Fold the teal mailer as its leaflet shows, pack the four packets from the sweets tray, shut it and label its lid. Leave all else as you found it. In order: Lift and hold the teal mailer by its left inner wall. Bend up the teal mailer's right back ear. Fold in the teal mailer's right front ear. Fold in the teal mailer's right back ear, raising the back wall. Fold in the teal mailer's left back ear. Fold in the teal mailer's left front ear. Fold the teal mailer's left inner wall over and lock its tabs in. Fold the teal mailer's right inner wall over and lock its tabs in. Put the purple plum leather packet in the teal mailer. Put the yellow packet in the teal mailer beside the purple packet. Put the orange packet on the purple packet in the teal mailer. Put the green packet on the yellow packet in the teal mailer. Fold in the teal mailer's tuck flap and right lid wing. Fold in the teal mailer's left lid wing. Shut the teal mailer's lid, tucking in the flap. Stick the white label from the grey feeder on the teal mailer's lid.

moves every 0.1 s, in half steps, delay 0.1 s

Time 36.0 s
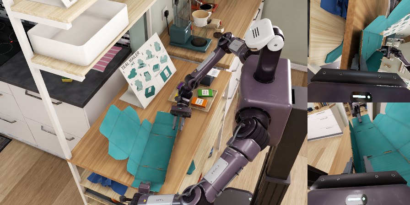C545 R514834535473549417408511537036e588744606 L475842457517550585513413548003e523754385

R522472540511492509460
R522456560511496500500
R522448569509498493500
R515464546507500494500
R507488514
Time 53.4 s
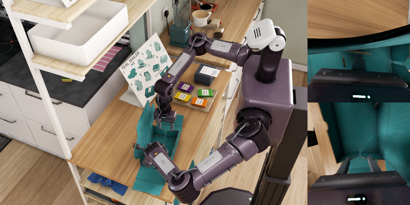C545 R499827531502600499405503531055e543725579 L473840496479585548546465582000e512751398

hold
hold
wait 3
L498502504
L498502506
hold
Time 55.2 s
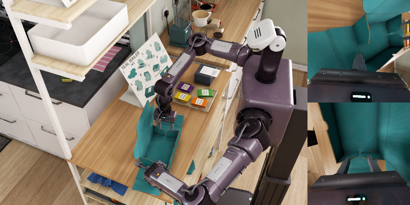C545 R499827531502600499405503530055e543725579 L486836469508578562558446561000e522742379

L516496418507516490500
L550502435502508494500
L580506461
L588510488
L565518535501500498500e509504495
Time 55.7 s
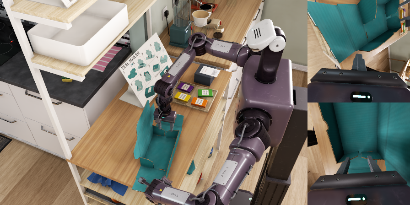C545 R499827531502600499405502530055e543725579 L498836451519575564560440553000e530738370

L530524572e476522525
L486518557e466524533
L455508522
L444500513496498498500
L447498521494494499500
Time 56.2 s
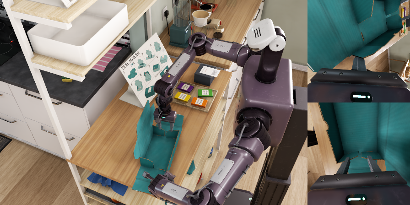C545 R499827531502600499405503530055e543725579 L497840461519574564560439553000e527741374

L454498535490492498500
L460496546491492496500
L472498553491492496500
R504520506 L486498557491492496500
L499498558491492496500
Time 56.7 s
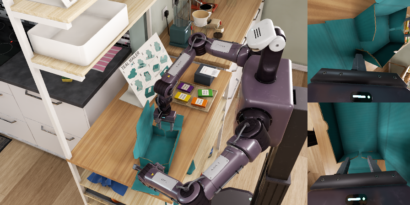C545 R498827531502600499405502531055e543725579 L487840472518579559554442561000e519744383

L512498558491490496500e480506531
L525500552493488495500
L537500546494486493500
L548502536494482489500
L550502526495480487500
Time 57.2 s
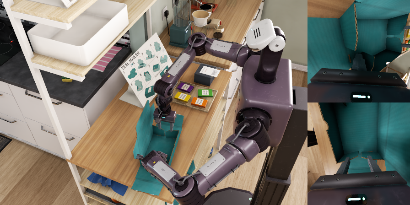C545 R498827531502600499405503531055e543725579 L493840486516582555543444571000e515747390

L531502514498486490500
L510500507
L501500503
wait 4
L502500501
hold
hold
L467470510
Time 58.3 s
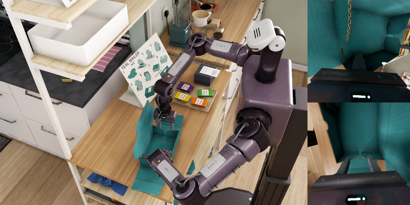C545 R498827531502600499405503531055e543725579 L499840488516582555534443575000e516749389

L435440515
L433416504498498499500
L450412480494498498500e489452491
L460432448494496499500e500452474
L464462423494496499500
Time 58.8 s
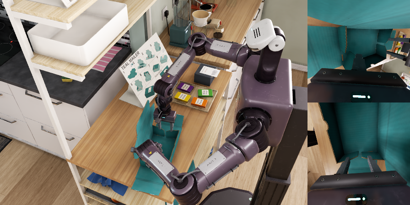C545 R498827531502600499405503531055e543725579 L486824487516583554532444576000e513742390

L467490405494496498500
L465508400494496498500
L463520399494494498500
L462526403494494498500
L458532405494496499500
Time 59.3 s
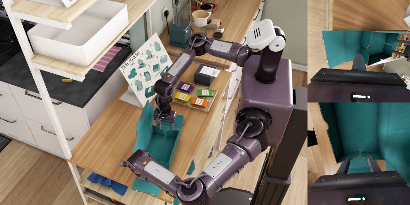C545 R498827531502600499405503531055e543725579 L476821461515585550528447580000e518736380

L456540411494498499500
L459556428e487508520
L468570449e480518531
L478572480
L491564505
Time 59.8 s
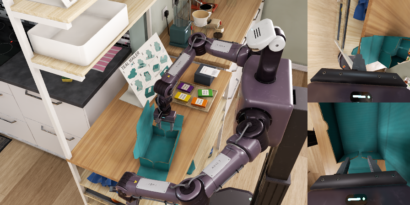C545 R498827531502600499405503531055e543725579 L465835439515586548526450582000e517738383

L504536526
L509510534502498501500
L509494530512498497500
L507488518526500491500
L504482515533500490500
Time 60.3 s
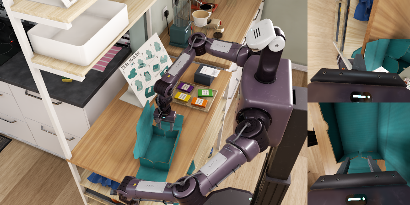C545 R498827531502600499405503531055e543725579 L465843444515584552525446581000e515743387

L505478518533500490500
L509472526530500491500
L511468535527500492510
L513470545523500493508
L516476548516500494524
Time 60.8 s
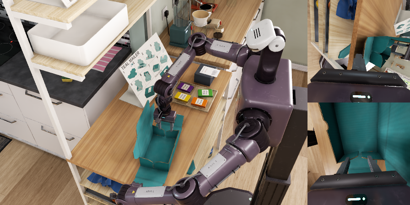C545 R498827531502600499405503531055e543725579 L467836450522564573519423561000e516746388

L514480543511496500500
L516486544508490508532
L516486539506482511500
L513484534504476515531
L513484534505474518500e549500454
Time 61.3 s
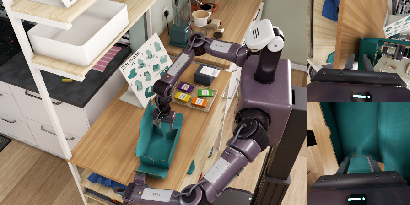C545 R498827531502600499405503531056e543725579 L470831460514557581517418555034e523749381

L516482539505472519500
L517480547505472519500
L518480554505474518500
L520486559505476518500
L520492559504478515500
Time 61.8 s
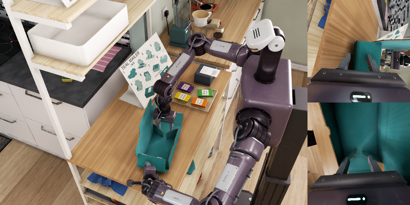C545 R498827531502600499405502531057e543725579 L473826471484552584517418555051e535749371

L514496539503486508500
hold
hold
L502504501497500501500
hold
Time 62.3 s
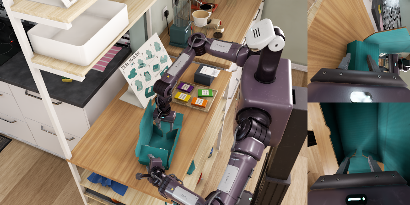C545 R498827531502600499405502531057e543725579 L476825479471548583517417554051e537752371

hold
R509516510
R510516517
R509516524
R509516526
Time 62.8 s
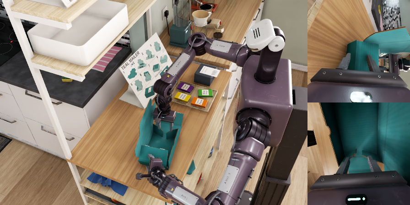C545 R498827532502600499405503530056e543725580 L476825478471548583517418554051e537752371

R507518523
hold
L503504503
hold
hold
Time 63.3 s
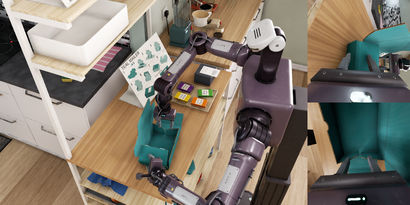C545 R498827534502600499405503530055e544725581 L476824479471548583517418554051e537752371

hold
R505518509501500498500
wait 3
R505518509501500498504 L504504515496500498500
R505518509501500498505 L507504529496500500500
R505516509 L506504535495500502500
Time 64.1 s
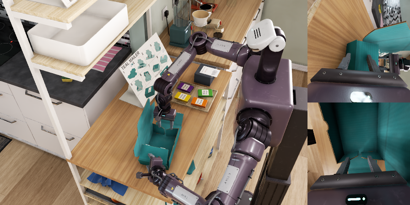C545 R498827534502600499405503530055e544725581 L476825481471549582517418555051e537752371

L503504534493498501500
L502504529486498503500
R503518508 L504504521478500506500
L502506516473500508500
L503506514467500510500
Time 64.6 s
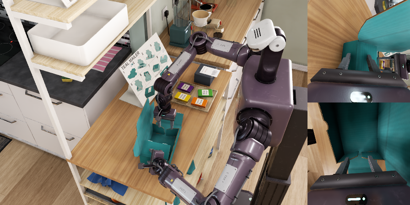C545 R499827534502600499405503530058e544725581 L477825487469558576520426564051e534755375

L503506512465500511500
L504508511465500511500e472502525
L503512508464500508500
L503512508464500508500
L501512507465500511500
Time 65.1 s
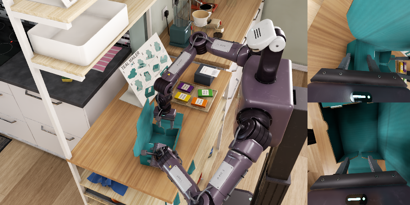C545 R499827534502600499405503530058e544725581 L478827489462575554525452584051e528756380

L502514505465500511500
L501516503466500509500
L501516503466500509497
L499518502465500511500
L498522499467500510500
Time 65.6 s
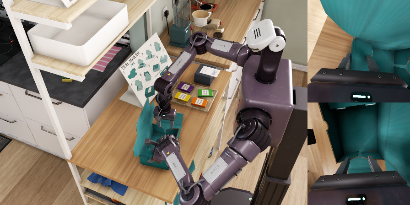C545 R499827534502600499405503530058e544725581 L478831490454584528529484594051e521760392

L498526495478498506500e486508537
L499530493488498503500
L496534489493500501490
L497534488496500500485
L496520489
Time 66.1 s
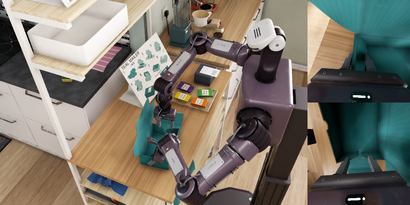C545 R499827534502600499405503530058e544725581 L477838488450586515529500596033e518762400

L497506492
hold
hold
L498502495500500500466
hold
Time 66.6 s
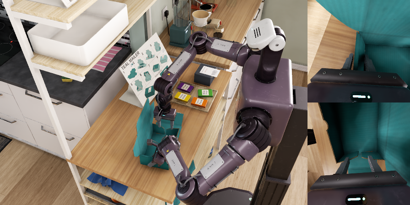C545 R498827534502600499405503530058e544725581 L477840487451586516529499596029e519762399

L496502494497500501500
hold
hold
L500512504
L502520505
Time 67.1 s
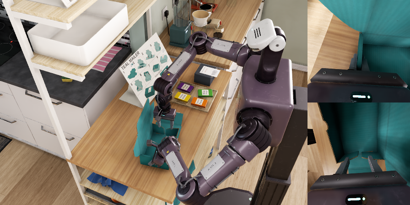C545 R498827534503600499405503530058e544724581 L477839486450585515528500596009e519762398

L500528504
L500534504500500500508
L500534504
hold
hold
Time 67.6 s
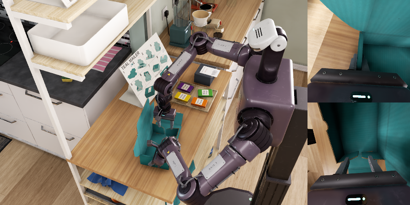C545 R498827534502600499405503530058e544725580 L477841486450585515528500596016e519762399

L500524504500500500483
hold
hold
hold
hold
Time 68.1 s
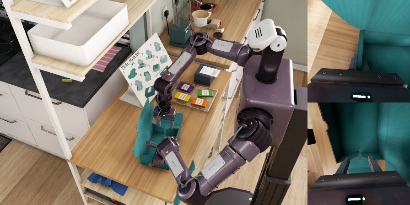C545 R498827534502600499405503530058e544725581 L477841486452587514528500596009e519763399

hold
L499520506502500505508
hold
hold
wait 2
L498516506
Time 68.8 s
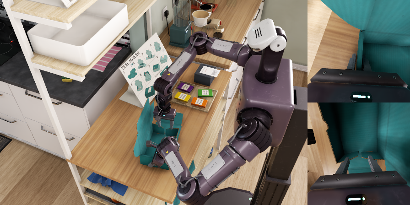C545 R498827534502600499405503530058e544725581 L477841486452587514528500596017e519763399

L498514506
L498512506
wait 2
R508480527499502497496 L498512506500500504483
R512446547499506497489
R509444543494518498500
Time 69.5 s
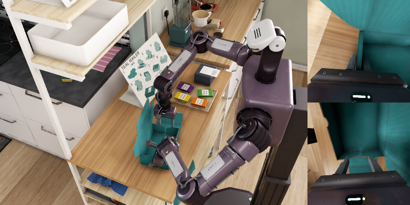C545 R499823538504600499405504531060e545724582 L477841486452587515529500596017e519763399

R512466533491528496481 L501512503
R510484526489534495500e527494529
R511494529488536493493
R511500531488536493500
R511504531489536495494
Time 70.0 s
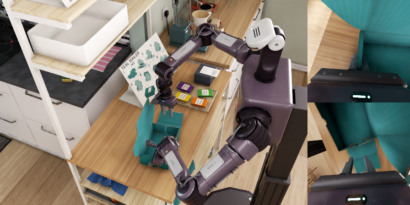C545 R502817547506599488418512556034e554720592 L477841486452587514529500596009e519763399

R511504529489534495500
R511504529490534493493
R511506531490536493500
R511506531487536494494
R511506531487534494500
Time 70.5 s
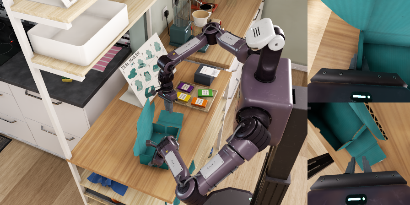C545 R505818556506597476442523578016e563724599 L477841486452587514529500596009e519763399

R509506530489534495494
R507506529489536495500
R508508527490536493491
R505510528490534493500
R504512530489534495500
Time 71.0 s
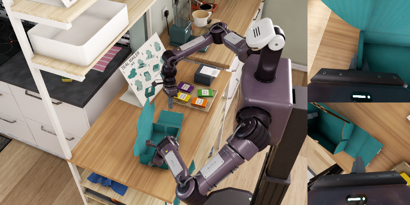C545 R507820564501593464473534590000e573727605 L477841486452587514529500596009e519763399

R503514528489536495500
R501516527489536495500
R501516527487534494500
R501516529488534493500e518506504
R499516528490536493500
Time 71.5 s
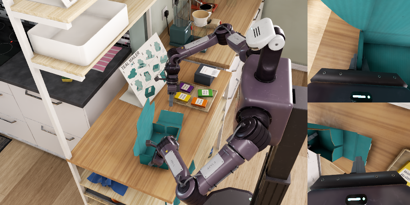C545 R507824572492589455505545589000e581731607 L477841486452587514529500596009e519763399

R499520528491534496500
R498546534493522497500
R497570536
R494576519500502500500
R490564498
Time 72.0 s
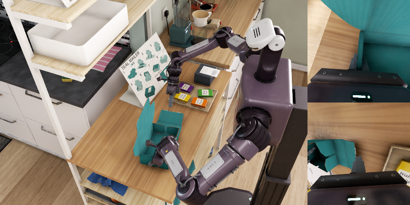C545 R506836581486586452525550583000e582736607 L477841486452587514529500596009e519763399

R490536478
R490510467499500502500
R493494471487500505500
R495486481474500509500
R497482486467500510500
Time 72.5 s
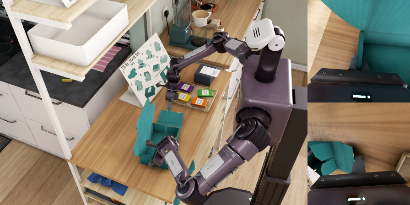C545 R504842576483583446524556579000e578741604 L477841486452587514529500596009e519763399

R496478485467500510500
R493472475470500509500
R489468465473500508510
R488470458478500506508e497504497
R486474452484500506524
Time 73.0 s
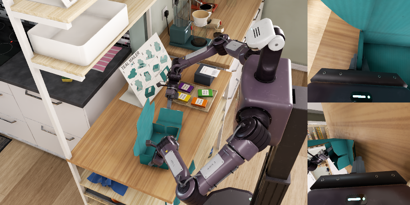C545 R502836569478563425518578560000e579745604 L477841486452587514529501596009e519763399

R489480456492506508500
R493486462498512510532
R493488466503518512500
R492486468504522515533
R489484465505526518500
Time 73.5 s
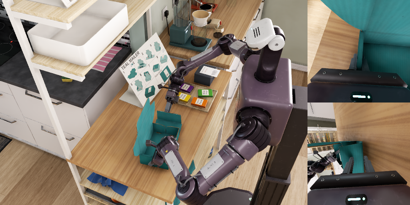C545 R499831560464557426516582555038e587746606 L477841486452587514529501596009e519763399

R489482460507528518500
R488480453507528518500
R486480448505526518500
R482486440505524518500
R484492443504522515500
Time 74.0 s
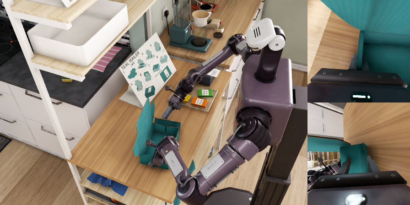C545 R496825548438552441516582555050e600747607 L477841486452587514529501596009e519763399

R490496463503514508500
R497500486
hold
hold
R495504487503500499500e486502498
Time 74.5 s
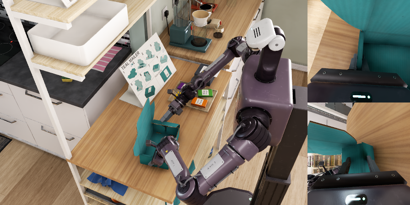C545 R494824542430549448517582555050e601751606 L477841486452587514529500596009e519763399

R491504476508500497500
R491504476518500495500
R493504482525502493500
R495506487530502491500
R497506492532500488500
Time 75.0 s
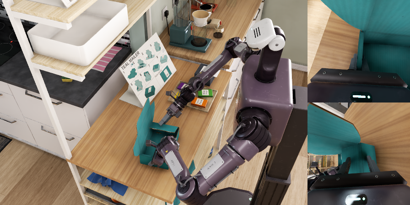C545 R492825537432558456520573565050e597751605 L477841486452587514529500596009e519763399

R497506492533500488503
R497508492533500488503
R499512493533498488503
R499512493533500488503
R501512494533500488503e447506481
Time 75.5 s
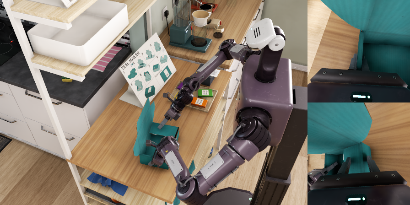C545 R491827536439576477526547584051e588752603 L477841486452587514529501596009e519763399

R500512496535500489500
R499514497535500489500
R501516498533500488495
R500520500533500488500
R501522503531500489488
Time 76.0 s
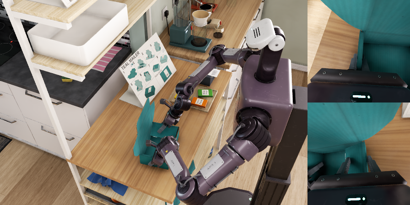C545 R491831535447585503529515594053e574755596 L477841486452587514529500596009e519763399

R504526506520500494500
R505530509511500496487
R505534509505500498500
R505532513503500499495
R505520513e499494502
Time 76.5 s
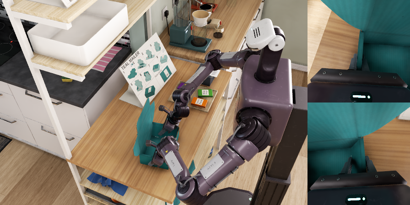C545 R491838536450586515530500596034e568759590 L477841486452587514529500596009e519763399

R504506511
hold
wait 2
R500500504502502501466
hold
hold
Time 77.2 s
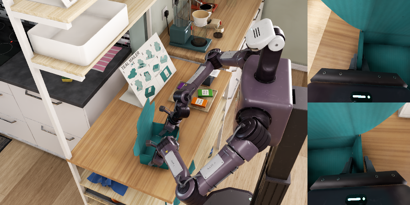C545 R492840538450586515530501596034e569758591 L477841486452587514529500596009e519763399

hold
R501500507503500499500
hold
R499506502
R497514497
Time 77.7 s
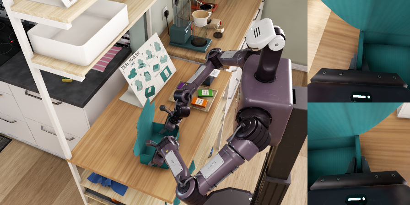C545 R492839539450585515530501595012e569758592 L477841487452587514529501596009e519763399

R498522495
R498530495
R498534495498500499508
hold
hold
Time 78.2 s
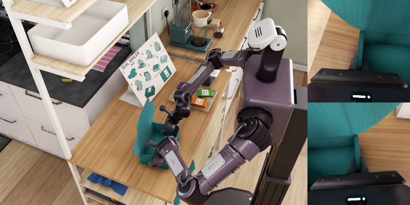C545 R492840539450585516530500596010e569758591 L477841487452587514529500596009e519763400

hold
hold
hold
R497520497503502503483
hold
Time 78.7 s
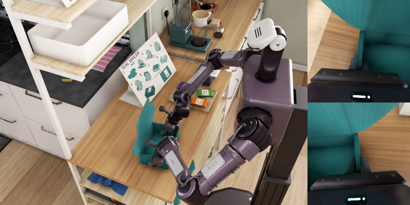C545 R493841539452587514529501596017e569759591 L477841487452587514529500596009e519763400

hold
hold
R495518496
hold
R496518494500500504508
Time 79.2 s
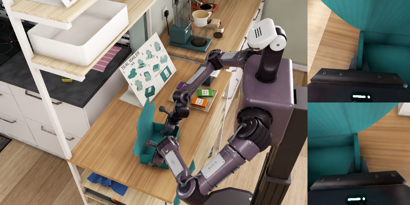C545 R493841539453587515530499595009e569759591 L477841486452587514529500596009e519763400

hold
hold
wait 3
R495516496
R495512496
R495510496
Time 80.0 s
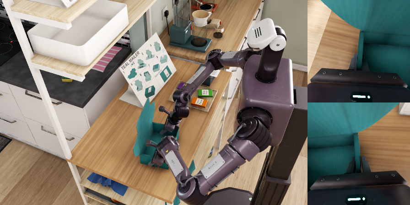C545 R493841539453587514529500596017e569759591 L477841486452587514529500596009e519763400

hold
hold
R495510496502502505507 L500512500503500503515
hold
hold
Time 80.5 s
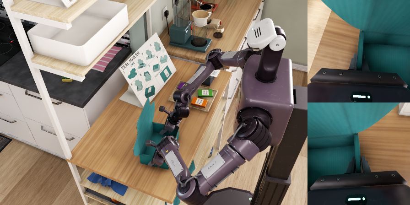C545 R493841539452586514529501596017e569759591 L477841486452587515529500596009e519763399

hold
hold
L501512498
R497508497503502503506 L501508498500500504506
R497500497 L501500498
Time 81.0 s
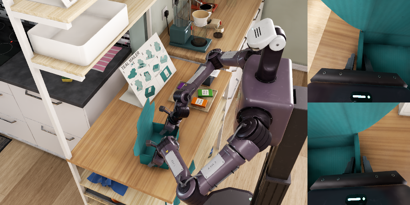C545 R493841539452586514529501596030e569759591 L477841487452587515529500596030e519763399

R497478497503502503505 L500478500502500505505
R498444499e496490505 L500442500e496486494
R502416501501500503505e495482507 L499414502501500503505e491486500
R506408502e491484505 L501408503e490490509
R513424521 L499422487500500500503e493488497
